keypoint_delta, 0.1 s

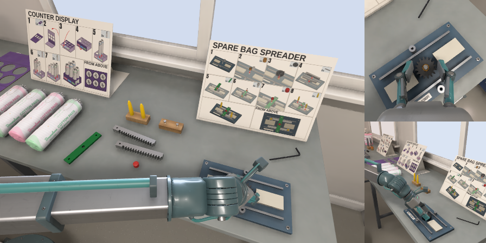R 196 575 250, 50 77 40, 63 0 -78, 58. Base. Camera 617, 1 75 66, 100 -2 0

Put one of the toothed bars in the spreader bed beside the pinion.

R478466509470508502487507517 B500500500
